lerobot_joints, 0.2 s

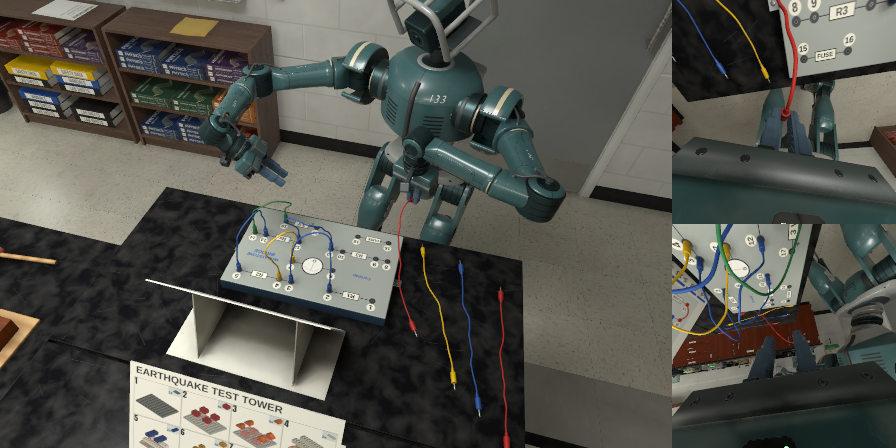R joints 89 46 -83 72 -43 96 92, 481 -189 1077, -36 67 -65, -88 -48 -1, 26. L joints 94 38 -86 131 -74 93 -89, 276 107 1013, -15 1 -99, -5 -100 -1, 11. Torso joints 405. Base. Camera 1158 446 1883, -57 -38 -73, -58 82 2
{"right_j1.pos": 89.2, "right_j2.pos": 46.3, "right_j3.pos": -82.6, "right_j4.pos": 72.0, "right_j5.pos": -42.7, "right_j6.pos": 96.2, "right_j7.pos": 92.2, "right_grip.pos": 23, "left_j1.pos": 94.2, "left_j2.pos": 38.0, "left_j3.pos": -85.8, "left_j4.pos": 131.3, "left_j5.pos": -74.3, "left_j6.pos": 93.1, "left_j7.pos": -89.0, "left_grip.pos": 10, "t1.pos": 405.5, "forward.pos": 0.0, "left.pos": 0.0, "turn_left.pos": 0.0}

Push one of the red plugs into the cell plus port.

{"right_j1.pos": 89.2, "right_j2.pos": 46.2, "right_j3.pos": -82.6, "right_j4.pos": 72.0, "right_j5.pos": -42.7, "right_j6.pos": 96.1, "right_j7.pos": 92.3, "right_grip.pos": 23, "left_j1.pos": 96.6, "left_j2.pos": 24.1, "left_j3.pos": -86.7, "left_j4.pos": 131.4, "left_j5.pos": -84.5, "left_j6.pos": 90.8, "left_j7.pos": -78.6, "left_grip.pos": 0, "t1.pos": 405.7, "forward.pos": 0.1, "left.pos": -0.2, "turn_left.pos": 0.0}
